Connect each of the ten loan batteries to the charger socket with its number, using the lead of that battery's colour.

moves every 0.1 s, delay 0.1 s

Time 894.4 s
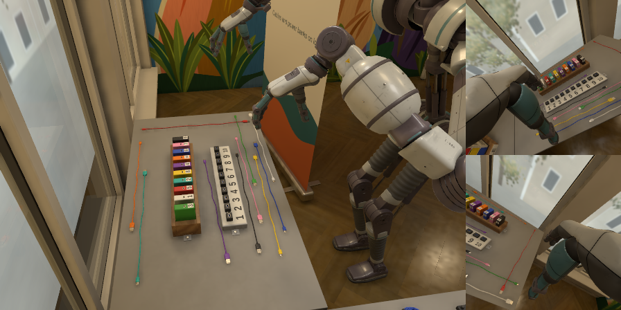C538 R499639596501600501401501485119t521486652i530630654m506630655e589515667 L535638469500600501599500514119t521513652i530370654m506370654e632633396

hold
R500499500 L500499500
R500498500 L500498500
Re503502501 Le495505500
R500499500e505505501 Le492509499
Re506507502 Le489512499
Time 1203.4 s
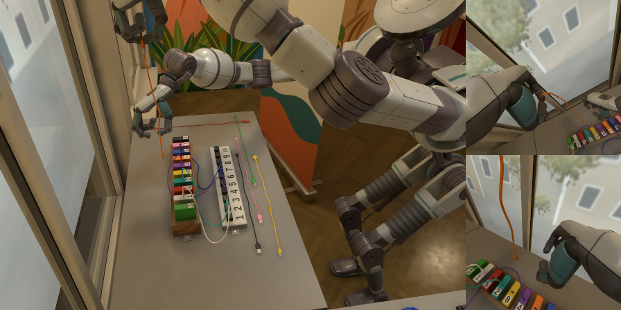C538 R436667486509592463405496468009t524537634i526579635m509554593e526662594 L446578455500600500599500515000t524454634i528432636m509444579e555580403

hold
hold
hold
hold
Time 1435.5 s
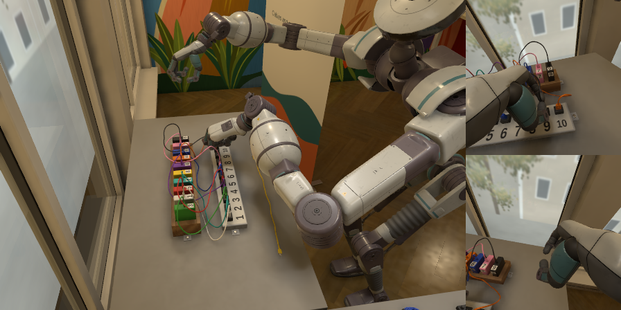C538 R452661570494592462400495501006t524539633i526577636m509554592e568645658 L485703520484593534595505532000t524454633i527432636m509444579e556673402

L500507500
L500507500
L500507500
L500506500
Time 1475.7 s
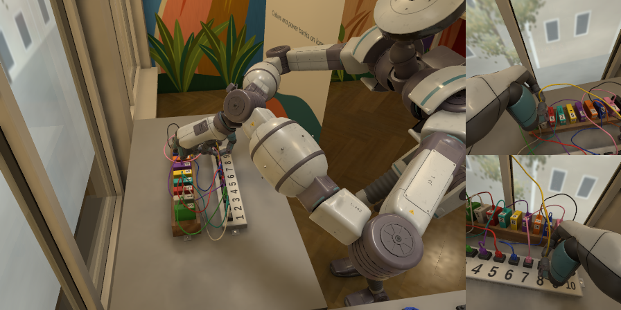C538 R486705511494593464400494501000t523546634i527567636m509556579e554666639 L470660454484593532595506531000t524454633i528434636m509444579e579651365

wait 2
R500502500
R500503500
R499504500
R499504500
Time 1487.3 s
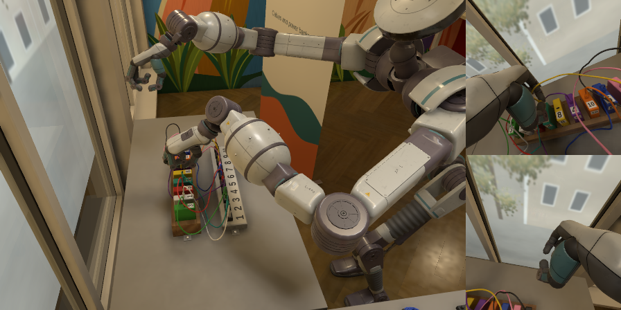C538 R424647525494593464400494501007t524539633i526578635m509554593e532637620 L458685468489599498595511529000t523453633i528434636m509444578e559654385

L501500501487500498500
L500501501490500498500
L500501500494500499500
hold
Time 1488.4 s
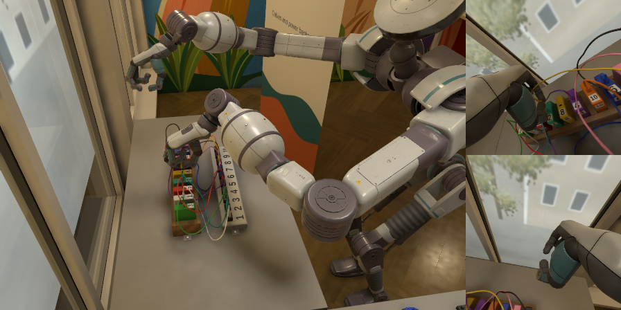C538 R424647525494593464400494501007t524539633i526578635m509554593e532638620 L459685468491598483596513527000t523453633i528434636m509444578e555651390

hold
hold
L500500501
L499503507502500501500
L498506512504500501500
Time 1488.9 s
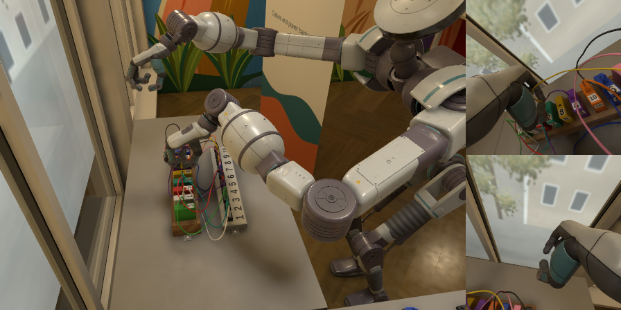C538 R425646524494593464400494501007t524539633i526578635m509554593e532638620 L458686469491598484595513527000t523453633i528434636m509444578e555651391

L498507515
L497507514
L498508510
L499509506
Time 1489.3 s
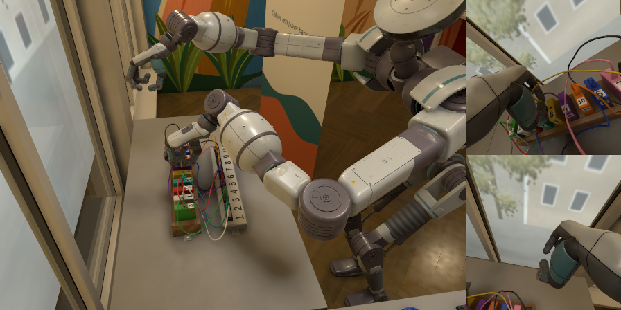C538 R424647525494593464400494501007t524539633i526578635m509554593e532638620 L457689475491599487595513527000t523453633i528434636m509444578e553654394

L500509502
L500510501
L500509500
L500509500
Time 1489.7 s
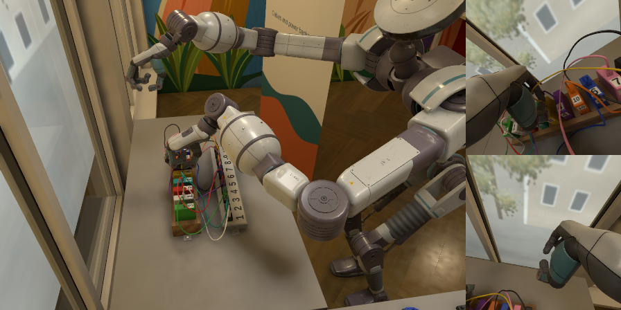C538 R425646524494593464400494501007t524539633i526578635m509554593e532638620 L457693476491599487595513527000t523453633i528434636m509444578e553656395

L500508500
L500508500
hold
hold
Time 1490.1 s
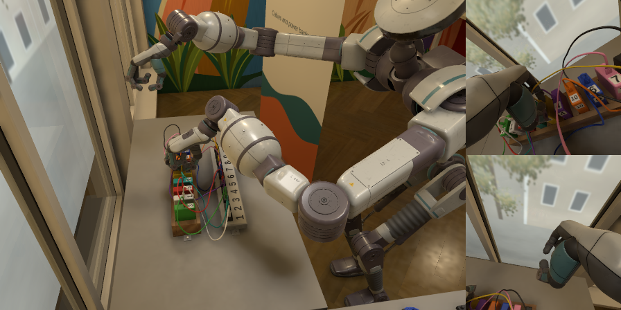C538 R425646525494593464400494501007t524539633i526578635m509554593e532638620 L457694476490599487595513527000t523453632i528434636m509444578e554657395

L500505499
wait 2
L500505500
hold
L500506500
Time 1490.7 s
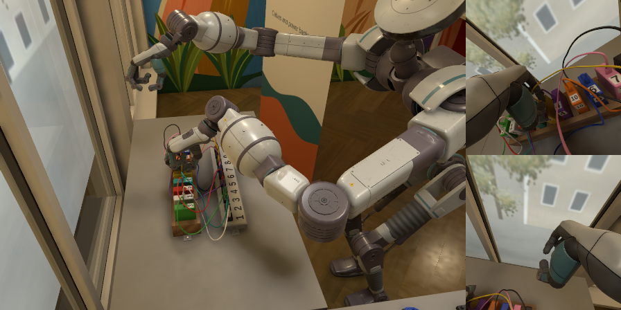C538 R425646525494593464400494501007t524539633i526578635m509554593e532638620 L457694476490599487595513527000t523453632i528434636m509444578e554657395

L500507499
hold
L500508500
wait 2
L499499500
L500498500
L499498501
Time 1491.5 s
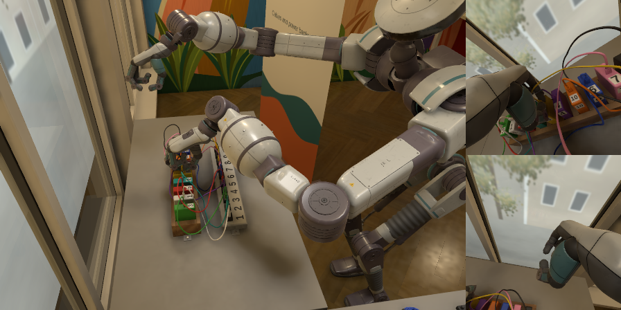C538 R425647525494593464400494501007t524539633i526578635m509554593e532638620 L457694476491599487595513527000t523453633i528434636m509444578e554657395

L500499502
hold
hold
hold
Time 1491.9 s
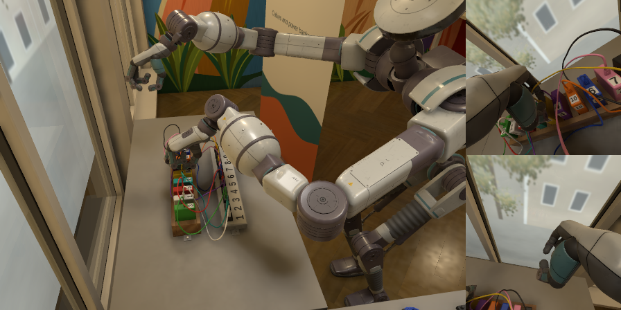C538 R425646525494593464400494501007t524539633i526578635m509554593e532638620 L457694476491599487595513527000t523453633i528434636m509444578e553657396

L500501500
L500503500
L500505500
L500507500
L500508500
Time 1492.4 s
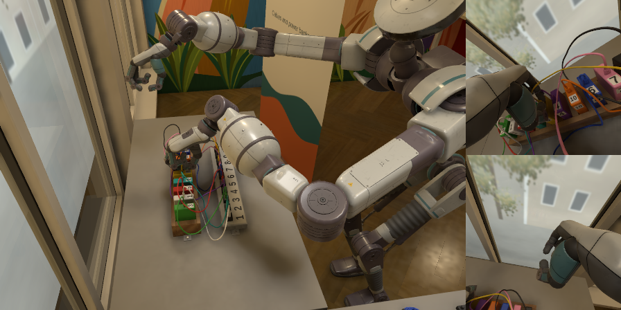C538 R425646525494593464400494501007t524539633i526578635m509554593e532637620 L457694476490599487595513527000t523453633i528434636m509444578e553658396

hold
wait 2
L500507500
hold
hold
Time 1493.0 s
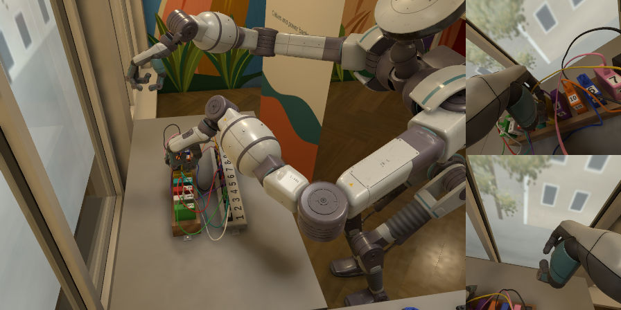C538 R425646525494593464400494501007t524539633i526578635m509554593e532638620 L457694477490599487595513527000t523453632i528434636m509444578e554658396

hold
L499499500
L500497500
hold
L500499501
hold
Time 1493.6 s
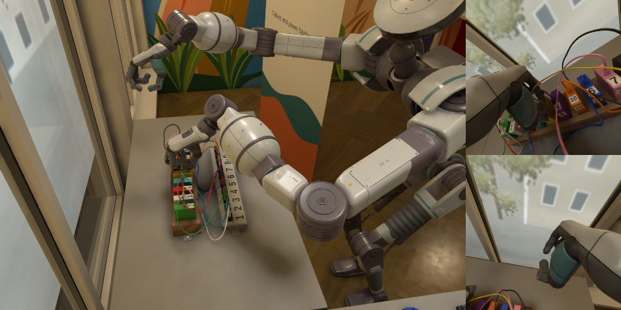C538 R424647525494593464400494501007t524539633i526578635m509554593e532638620 L457694476491599487595513527000t523453633i528434636m509444578e553658396

L500499501
hold
hold
L500501500
L500503500
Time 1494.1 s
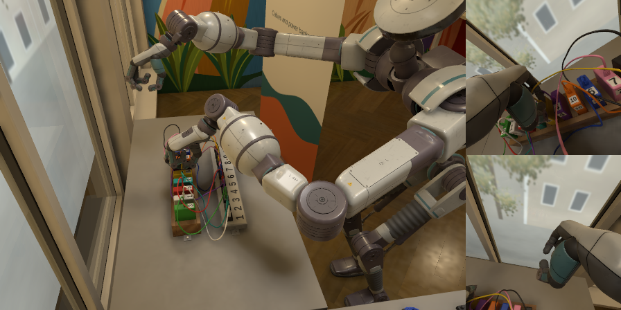C538 R424647525494593464400494501007t524539633i526578635m509554593e532638620 L457693477491599487595513527000t523453633i528434636m509444578e553658396

L500506500
L500507500
L500508500
hold
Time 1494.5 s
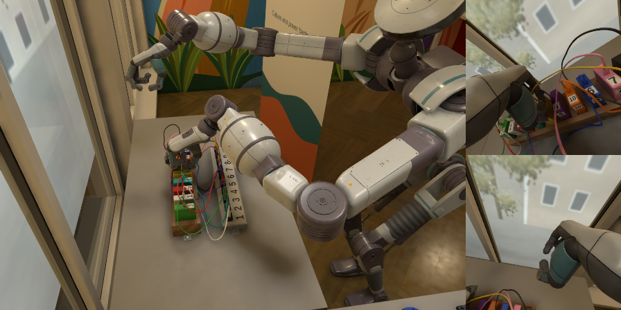C538 R425646525494593464400494501007t524539633i526578635m509554593e532637620 L457694477490599487595513527000t523453632i528434636m509444578e553658396

L500507500
hold
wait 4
L499499500
L500498500
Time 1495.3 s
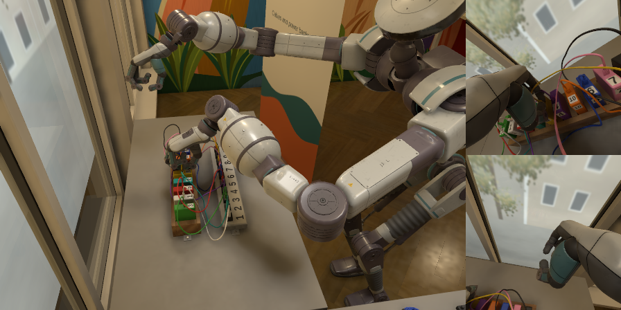C538 R425646525494593464400494501007t524539633i526578635m509554593e532638620 L457694477491599487595513527000t523453633i528434636m509444578e553658396

L499498499
hold
hold
L500500500
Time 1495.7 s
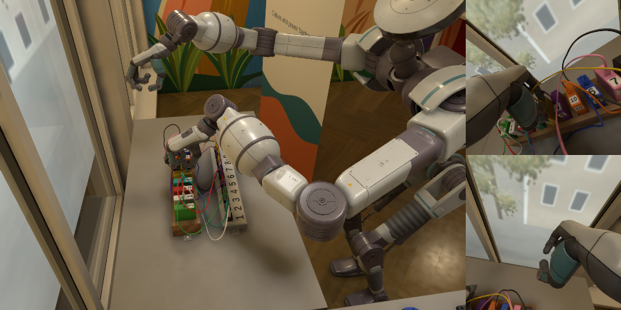C538 R425646525494593464400494501007t524539633i526578635m509554593e532638620 L457694477491599487595513527000t523453633i528434636m509444578e553658396

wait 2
L500502500
L500504500
L500506500
L500507500
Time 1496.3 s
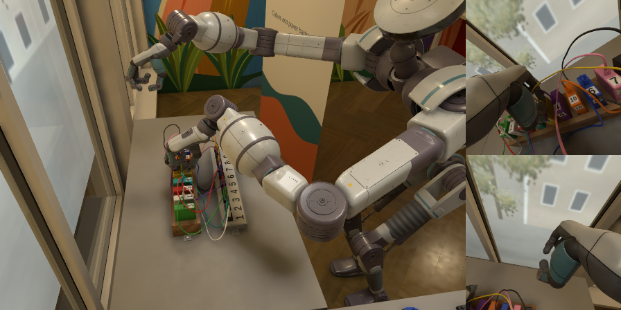C538 R425646525494593464400494501007t524539633i526578635m509554593e532637620 L457694477490599487595513527000t523453633i528434636m509444578e553659396

hold
hold
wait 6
L499500500
L500498499
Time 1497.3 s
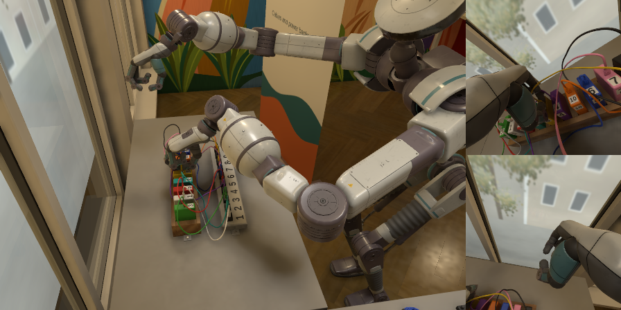C538 R425646525494593464400494501007t524539633i526578635m509554593e532638620 L457694477490599487595513527000t523453632i528434636m509444578e553659396

L501499498
L502499497
L502499496
L502500496
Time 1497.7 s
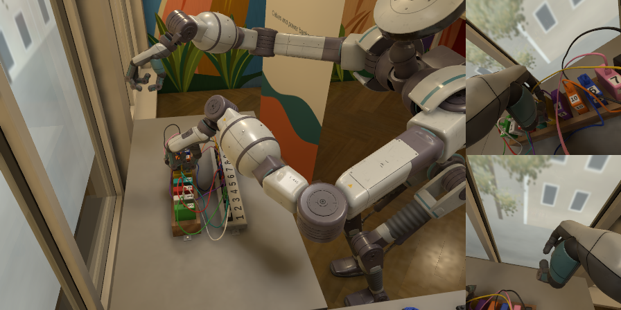C538 R425646525494593464400494501007t524539633i526578635m509554593e532638620 L457694476491599487595513527000t523453633i528434636m509444578e554659395

hold
hold
hold
hold
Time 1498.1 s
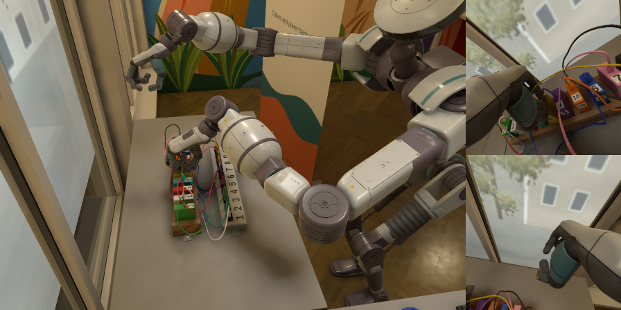C538 R425646525494593464400494501007t524539633i526578635m509554593e532638620 L458694475491599487595513527000t523453633i528434636m509444578e554659395

L500501500
L500503501
L500504501
L500504500
hold
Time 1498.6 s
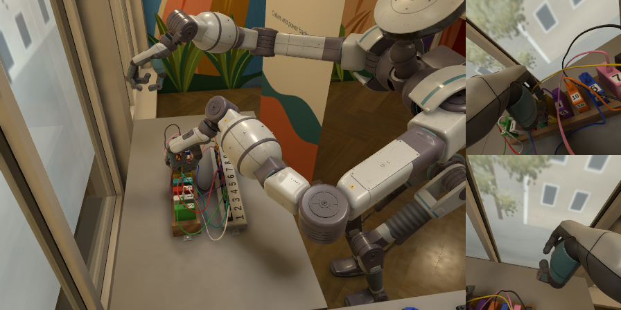C538 R425646525494593464400494501007t524539633i526578635m509554593e532638620 L458694475490599487595513527000t523453633i528434636m509444578e554659395

L500504500
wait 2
L500504500
L500505500
L500506500
L500507500
hold
L500507500
hold
